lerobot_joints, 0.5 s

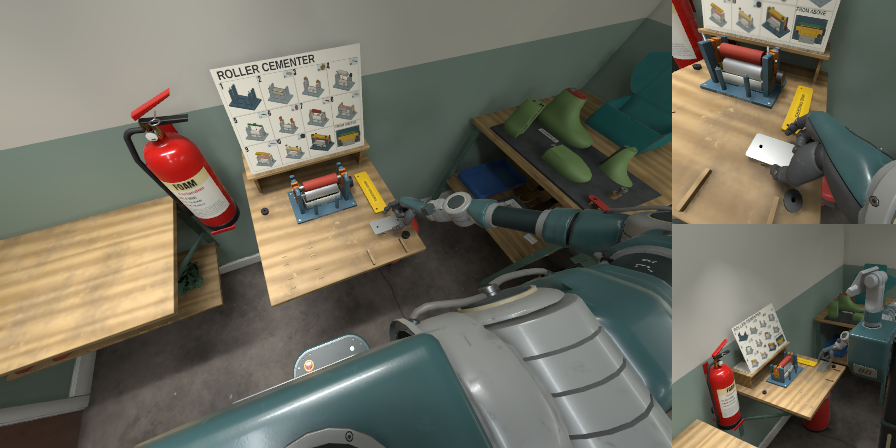R joints 7 80 -48 96 135 -14 -31, 426 -331 43, -1 50 -87, 100 3 1, 31, tips 15 23 126, 15 94 126, 6 44 74, -10 40 66, -21 39 59. Torso joints 804. Base. Head -19 59. Camera 116 -28 689, 48 -16 -86, -32 -95 0
{"j1.pos": 7.2, "j2.pos": 79.7, "j3.pos": -48.4, "j4.pos": 96.1, "j5.pos": 134.7, "j6.pos": -13.8, "j7.pos": -31.5, "grip.pos": 32, "thumb_x.pos": 14.6, "thumb_y.pos": 23.0, "thumb_z.pos": 125.6, "index_x.pos": 14.8, "index_y.pos": 94.1, "index_z.pos": 125.5, "middle_x.pos": 6.2, "middle_y.pos": 43.8, "middle_z.pos": 73.7, "ring_x.pos": -9.8, "ring_y.pos": 40.3, "ring_z.pos": 66.3, "little_x.pos": -21.2, "little_y.pos": 38.8, "little_z.pos": 59.3, "t1.pos": 803.9, "forward.pos": 0.0, "left.pos": 0.0, "turn_left.pos": 0.0, "pan.pos": -18.8, "tilt.pos": 59.2}

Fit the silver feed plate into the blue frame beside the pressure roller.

{"j1.pos": 9.5, "j2.pos": 76.9, "j3.pos": -52.1, "j4.pos": 93.0, "j5.pos": 136.5, "j6.pos": -13.3, "j7.pos": -34.5, "grip.pos": 31, "thumb_x.pos": 14.7, "thumb_y.pos": 24.2, "thumb_z.pos": 124.5, "index_x.pos": 14.8, "index_y.pos": 94.0, "index_z.pos": 125.7, "middle_x.pos": 6.3, "middle_y.pos": 43.8, "middle_z.pos": 73.8, "ring_x.pos": -9.9, "ring_y.pos": 40.4, "ring_z.pos": 66.1, "little_x.pos": -21.4, "little_y.pos": 39.3, "little_z.pos": 58.8, "t1.pos": 804.4, "forward.pos": 0.1, "left.pos": 0.0, "turn_left.pos": 0.0, "pan.pos": -18.8, "tilt.pos": 59.1}
